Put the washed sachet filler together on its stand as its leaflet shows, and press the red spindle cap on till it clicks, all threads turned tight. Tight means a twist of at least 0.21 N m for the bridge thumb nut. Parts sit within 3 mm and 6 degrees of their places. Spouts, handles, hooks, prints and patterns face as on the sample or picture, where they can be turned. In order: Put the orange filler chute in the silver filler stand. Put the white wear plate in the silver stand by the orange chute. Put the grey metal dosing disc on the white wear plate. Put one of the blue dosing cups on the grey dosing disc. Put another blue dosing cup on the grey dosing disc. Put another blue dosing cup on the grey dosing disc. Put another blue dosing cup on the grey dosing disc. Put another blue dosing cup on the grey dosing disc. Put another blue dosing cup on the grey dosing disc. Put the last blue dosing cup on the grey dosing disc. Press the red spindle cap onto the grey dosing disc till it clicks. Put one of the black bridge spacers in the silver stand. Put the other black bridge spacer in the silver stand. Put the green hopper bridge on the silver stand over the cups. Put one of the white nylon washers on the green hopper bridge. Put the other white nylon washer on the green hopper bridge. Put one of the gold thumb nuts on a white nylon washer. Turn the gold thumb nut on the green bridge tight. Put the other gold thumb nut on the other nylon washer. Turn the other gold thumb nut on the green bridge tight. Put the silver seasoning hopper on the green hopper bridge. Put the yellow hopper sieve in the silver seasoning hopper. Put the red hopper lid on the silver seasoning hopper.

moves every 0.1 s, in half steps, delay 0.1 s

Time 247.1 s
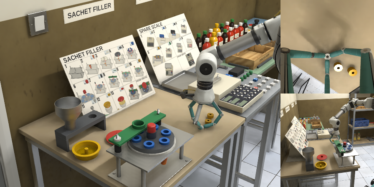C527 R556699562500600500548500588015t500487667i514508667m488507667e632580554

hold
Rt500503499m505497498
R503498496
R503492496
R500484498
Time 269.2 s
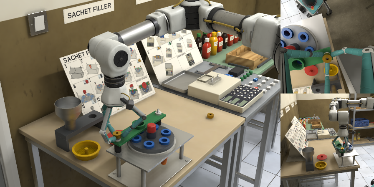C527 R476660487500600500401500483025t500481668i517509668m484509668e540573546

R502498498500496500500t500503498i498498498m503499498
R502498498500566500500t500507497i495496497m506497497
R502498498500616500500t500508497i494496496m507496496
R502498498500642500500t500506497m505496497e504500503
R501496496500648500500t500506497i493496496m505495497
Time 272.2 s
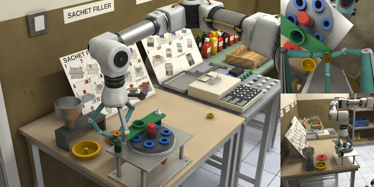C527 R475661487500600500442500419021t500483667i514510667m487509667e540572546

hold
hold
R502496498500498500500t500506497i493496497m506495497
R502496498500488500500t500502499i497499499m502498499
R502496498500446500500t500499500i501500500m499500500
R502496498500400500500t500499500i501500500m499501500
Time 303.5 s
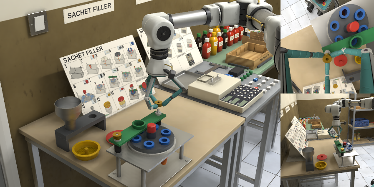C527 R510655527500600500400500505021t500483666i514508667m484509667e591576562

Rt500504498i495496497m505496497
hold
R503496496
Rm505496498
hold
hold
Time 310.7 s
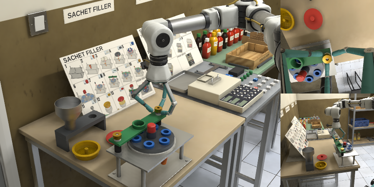C527 R510660527500600500597500524032t500477668i520511668m480511668e590578562

R500498498500350500500
R500498498500350500500
R501498496500350500500
R503496496500350500500
R503498496500350500500
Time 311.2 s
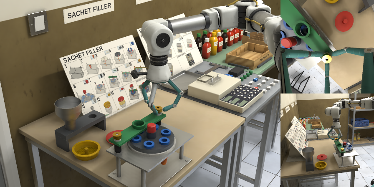C527 R510660527500600500523500597032t500477668i520511668m480511668e590578562

R502498498500350500500
R500498498500350502500
R500496498500350502500e506494501
R503496496500350500500t500503500i497498500m503499500
R503496496500350500500t500505500i496497500m505498500
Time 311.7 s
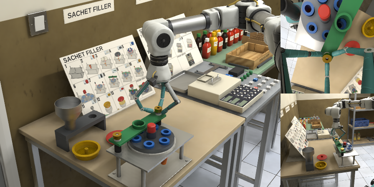C527 R510660527500600500424500565032t500477668i520511668m480511668e590578562

R503498496500358500500t500505500i496497500m505498500
R500498498500400500500t500505500i495498500m504497500
R500498498500458500500t500501499i498499499m502499499
R500498498500534500500t500504497i495496497m505497497
R502498498500594500500t500506496i494495495m507496495
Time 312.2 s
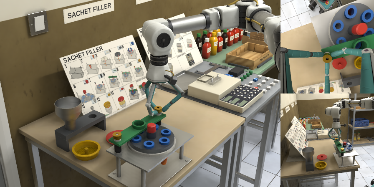C527 R510660527500600500400500497023t500482668i516510668m484509668e590578562

R502498498500632500500
R503496496500646500500i494496497m505496497
R501496496500650500500t500506497i493496497m506496497e500496500
R501496496500650500500t500507496i492495496m507495496
R501496496500650500500t500508496i491495495m508494496
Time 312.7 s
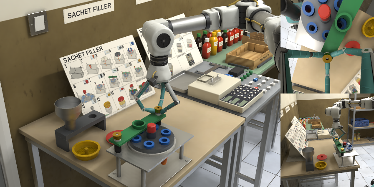C527 R510660527500600500440500580022t500483667i515508667m486509667e590578562

R501496496500650500500
R500496498500650498500
R500496498500652498500
R500496498502652498500
R500496498502652500500
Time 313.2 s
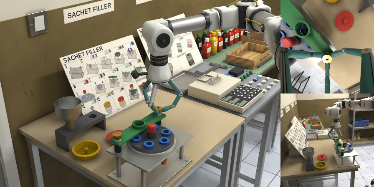C527 R510660527501600500544500590021t500483667i515509667m485509667e590578562

R500496498502650500500e502496500
R500496498500650500500
R500496498500650500500
R500496498500652500500
R500496498500652500500
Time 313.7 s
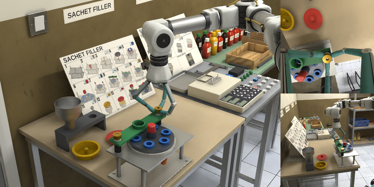C527 R510661527500600500600500501021t500483667i515509667m485509667e590578562

R500496498500652500500
R500496500500650500500
R502496500500650498500
R502496498500650498500e504492503
R502496498500652498500
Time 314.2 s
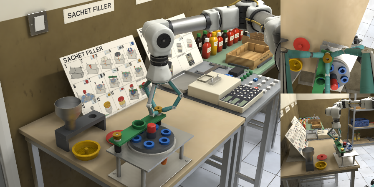C527 R510661527500600500536500407021t500483667i515509667m486509667e590579562

R502496498500652500500
R502496498500650500500
R502496498500650500500
R502496498500642500500i492493496m508493495
R502496498500602500500
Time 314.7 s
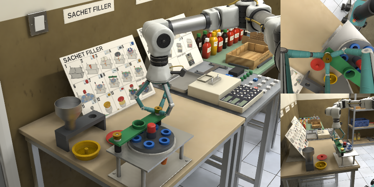C527 R510661527500600500433500425021t500483667i515509667m486509667e590578562

R502496498500556500500
Rt500506497i493495496m506494496
Ri492494495m507494495
Rt500507496i491494495m508493495
hold
R503496496500498500500t500504498i495497498m504496498
R502496498500496500500t500500501i500500501m500500501
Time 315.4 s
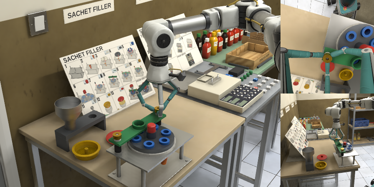C527 R510661527500600500417500444021t500483667i515509667m486509667e590578562

R502496498500470500500t500499500i501500500m499500500
R502498498500424500500t500498500i501501500m499501500
R503498496500382500500t500498499i502500499m498501499
R503498496500358500500t500497499i502500499m498502499
R501496496500352500500i503501500m497501500
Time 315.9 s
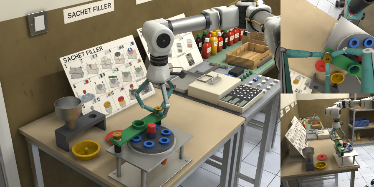C527 R510661527500600500442500419026t500480667i518510668m484510668e590578562

R501498496500350500500t500498500i502501500
R500498498500350500500t500499501i501501500
R502498498500350502500m499500500e506492501
R502496498500350502500
R503496496500350502500
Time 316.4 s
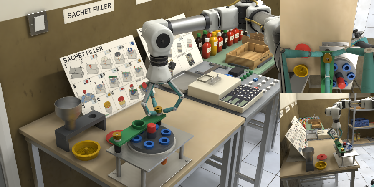C527 R510661527500600500545500411032t500478667i520511667m481511668e590579562

R501498496500348500500
R501498496500348500500
R500498498500350500500
R502496498500350500500
R502496498500350500500
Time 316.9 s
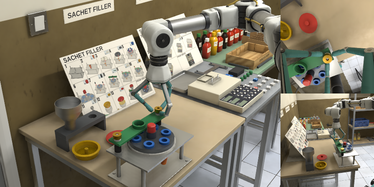C527 R510661527500600500600500501032t500478667i520511667m481511668e590578562

R501496496500350502500
R501498496500350502500
R503498496500350502500
R502498498500348500500e504492503
R502498498500348500500
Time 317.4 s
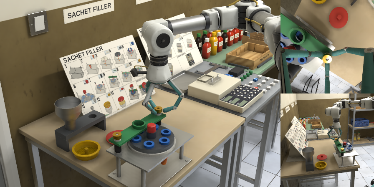C527 R510661527500600500545500589032t500478667i520511667m481511668e590579562

R500496498500350500500
R503498496500350500500
R503496496500350500500
R503498496500350500500
R500498498500350500500t500505500i496498500m504497500
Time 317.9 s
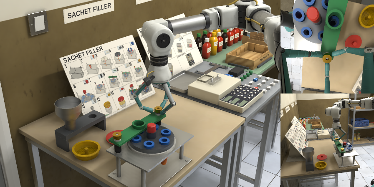C527 R510661527500600500440500580032t500478667i520511667m481511668e590578562

R500498498500350500500
R500496498500376500500t500505500i496498500m504498500
R500496498500424500500t500499500i496498500m501500500
R503498496500496500500t500502499i498498499m502499499
R502498498500566500500t500505497i496496497m505497497
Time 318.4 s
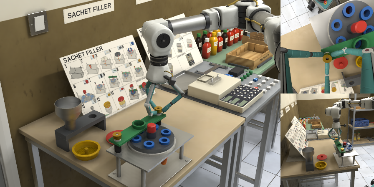C527 R510660527500600500400500497024t500481668i516510668m484509668e590578562

R502498498500616500500t500507496i495495496m507496496
R502496498500642500500
R503496496500650500500t500506497i493497496m505495497e504494501
R501496496500650500500t500507497i492496496m505494497
R501496496502650500500t500508496m506494496
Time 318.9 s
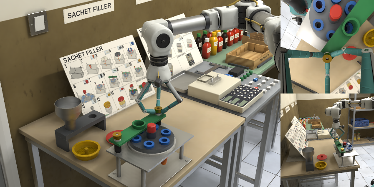C527 R510661527500600500424500565022t500482667i516509667m486509667e590579562

R501496496502650500500i492495495m507494496
R501496496502652500500
R500496498500652500500
R500496498500650500500
R500496498500650500500
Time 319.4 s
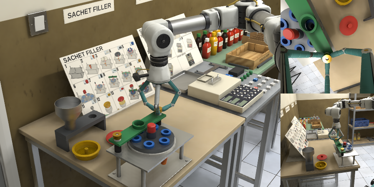C527 R510661527500600500524500597021t500483667i515509667m486509667e590578562

R500496498500650500500
R500496498500652500500
R500496498502652500500e504492503
R500496498502652500500
R500496498500650498500
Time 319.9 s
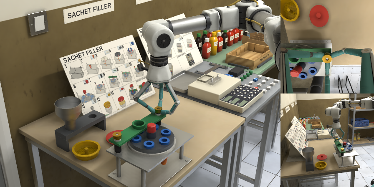C527 R510661527500600500597500523021t500483667i515509666m486509667e590579562

R500496498500650500500i493494496m507493496
R500496500500650500500
R500496500500652500500
R502496500500652498500
R502496500500652498500
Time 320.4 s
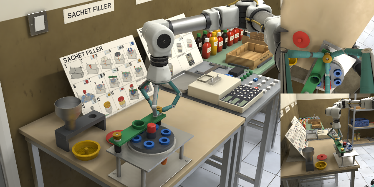C527 R510661527499600500564500423021t500483667i515509667m486509667e590578562

R502496498500650498500
R502496498500650500500
R502496498500650500500
R502496498500650500500
R502496498500624500500i492494495m506492495e504496501
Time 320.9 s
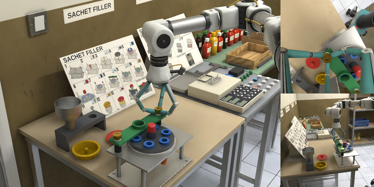C527 R510661527500600500460500408021t500483667i515509667m486509667e590579562

R502496498500578500500
hold
hold
hold
hold
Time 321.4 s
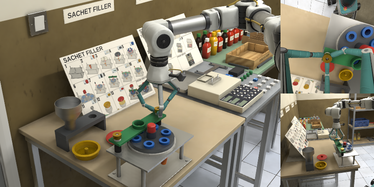C527 R510661527500600500418500443021t500483667i515509667m485508667e590578562

R502496498500498500500t500506497i494495496m505494497
R502496498500488500500t500502499i498498499m502498499
R502496498500448500500t500499500i501500500m499500500
R502496498500402500500t500499500i501500500m499501500
R502496498500368500500t500498500i501500500m499501500
R502498498500354500500t500498500i502500500m498501500
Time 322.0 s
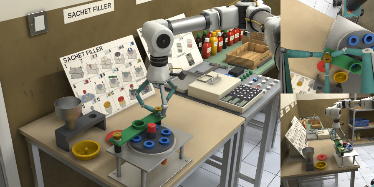C527 R510661527500600500434500425025t500481667i516511667m484509667e590578562

R500498498500350500500t500497500i502501500m497501500
R501498496500350500500
R501498496500350500500e504492503
R503496496500350500500i501500500m499501500
R503496496500350502500
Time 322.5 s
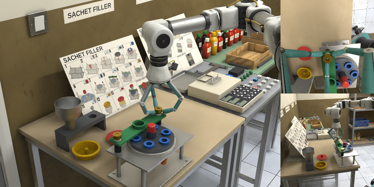C527 R510661527500600500535500406031t500478667i519511668m481510667e590579562

R503498496500348500500
R502498498500348500500
R500498498500350500500t500499500
R500496498500350500500
R501496496500350500500
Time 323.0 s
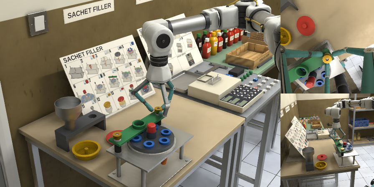C527 R510661527500600500600500501032t500477667i519511668m480511667e590578562

R503496496500350500500
R503498496500350500500
R502498498500350500500
R500498498500348502500
R501498496498348500500e506492503
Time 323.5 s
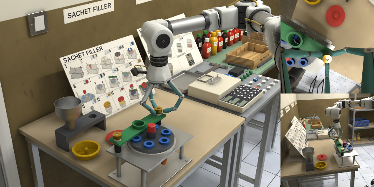C527 R510661527501600500554499584033t500477667i519511668m480511667e590579562

R503498496500350500500
R501496496500350500500
R502496498500350500500
R502498498500350500500
R502498498500350500500t500502500i497499500m503499500
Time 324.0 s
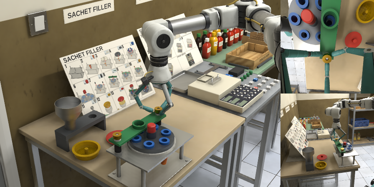C527 R510661527500600500440500580033t500477667i519511668m480511667e590578562

R501498496500350500500t500505500i496498500m504498500
R501496496500358500500i496497500m504498500
R503496496500400500500t500505500i496497500m504498500
R502498498500456500500t500501500i499499500m501500500
R502498498500532500500t500503498i496497497m503498498
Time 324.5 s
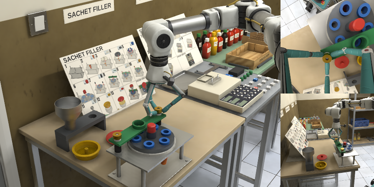C527 R510661527500600500400500501024t500481668i515509668m484509668e590578562

R502498498500594500500t500505496i494495495m506496496
R502498498500632500500t500505497i493495496
R502496498500646500500
R503496496500650500500t500505497m506495497e502496500
R501496496500650500500t500506497i492496496
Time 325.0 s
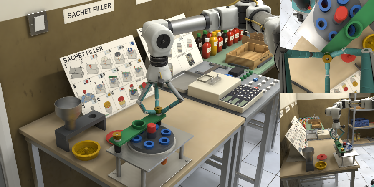C527 R510661527500600500417500556022t500482666i515508667m486509667e590579562

R501496496500652500500t500507497i491495495m507494496
R501496496500650500500
R501496496500652500500
R500496498502650500500
R500496498502650500500
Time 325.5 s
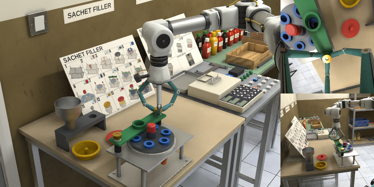C527 R510661527500600500513500599021t500483666i514509667m485509667e590578562

R500496498502650500500e504492503
R500496498500652500500
R500496498500652500500
R500496498500652500500
R500496498500650500500
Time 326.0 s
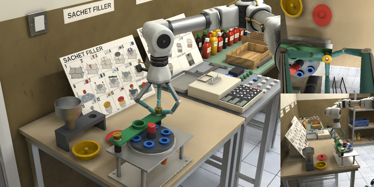C527 R510661527500600500594500533021t500483667i514509667m485509667e590578562

R500496498500650500500
R500496498500650500500
R500496498500652498500
R500496498500652498500
R500496498500652498500
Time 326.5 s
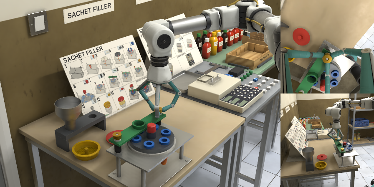C527 R510661527500600500564500423021t500483666i514509667m485509667e590578562

R500496500500650500500
R500496500500650500500
R502496500500650500500
R502496498500652500500e504494501
R502496498500644500500
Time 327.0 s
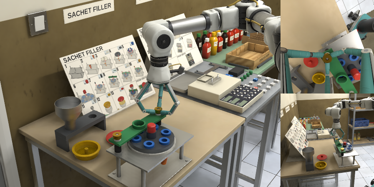C527 R510661527500600500471500404021t500483666i514509667m486509667e590579562

R502496498500602500500
R502496498500554500500
hold
hold
hold
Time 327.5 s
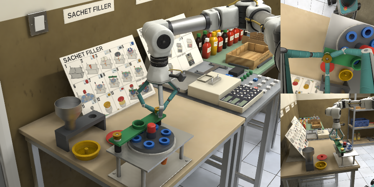C527 R510661527500600500418500443021t500483667i515509667m486509667e590578562

hold
R502496498500498500500t500503498i496497498m504496498
R502496498500488500500t500499500i499500500m501500500
R502496498500448500500i501500500m499500500
R502498498500402500500t500499500i501500500m499501500
R502498498500368500500t500498500i502500500m498501500
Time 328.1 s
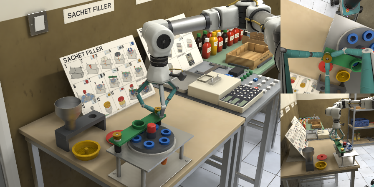C527 R510661527500600500428500431024t500481667i516510668m484509667e590578562

R502498498500354500500t500497500i502500500m498502500
R500498498500350500500t500497500i502501499m498501500
R501498496500350500500t500499500
R501498496500350500500m499501500
R503496496500350500500m499500500e502496500
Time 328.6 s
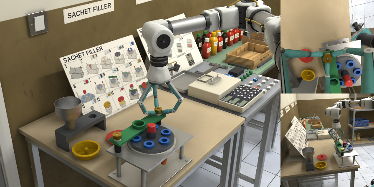C527 R510661527500600500525500403030t500478667i519511667m482511667e590579562

R503496496500350500500t500499501i501500501m499500500
R501496496500348500500m499500500
R503498496500348500500
R500498498500348500500
R502498498500350502500
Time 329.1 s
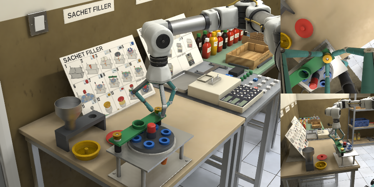C527 R510661527501600500599499490032t500477668i520511668m481512668e590579562

R500496498500350502500
R502496498500350502500e506492501
R503496496500350500500
R501498496500350500500
R503498496500350500500
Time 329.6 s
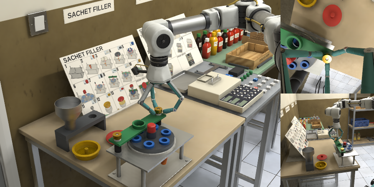C527 R510661527500600500563500578032t500477668i520511668m481512668e590578562

R502498498500350500500
R502498498500348500500
R502498498500348500500
R501498496500350500500
R501496496500350500500
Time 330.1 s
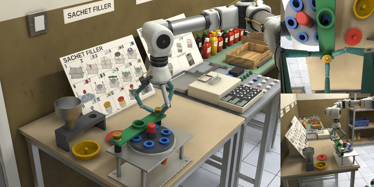C527 R510661527500600500459500591032t500477668i520511668m481512668e590578562

R501496496500350500500t500503500i497499500m502498500
R502496498500348500500t500505500i495498500m504497500
R502498498500358500500t500505500i495497500m504497500
R502498498500400500500t500505500i496497500m504498500e506490503
R501498496500456500500t500501499i499498499m501500499
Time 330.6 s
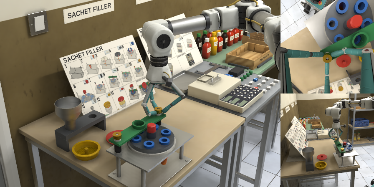C527 R510661527500600500400500507024t500482668i516510668m484509668e590579562

R501498496500530500500t500507495i492494494m508496495
R503498496500586500500t500514491i484490489m516491490
R502498498500622500500t500518488i480487486m520488487
R503496496500634500500t500513493i485490492m514491492
R501494496500638500500t500511494i487491492m512492493
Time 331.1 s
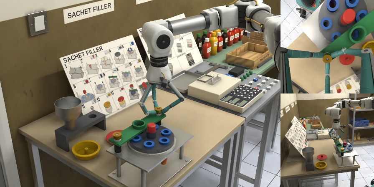C527 R510661527500600500410500543020t500484666i514509666m487509666e590578562

R501494496500638500500t500513493i485490491m513490492
R501496496500640500500t500515491i483489489m515489490
R501496496502640500500t500517490i481488488m517488489
R500496498502640500500
R500496498500638500500
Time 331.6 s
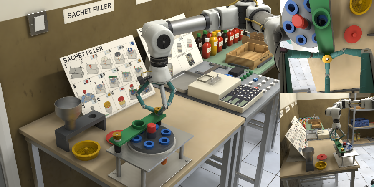C527 R510661527500600500489500599020t500483666i513509666m486509666e590578562

R500494498500638500500
R500494498500638500500
R500496498500638500500
R500496498500632500500e502494500
R500494498500594500500i483487489
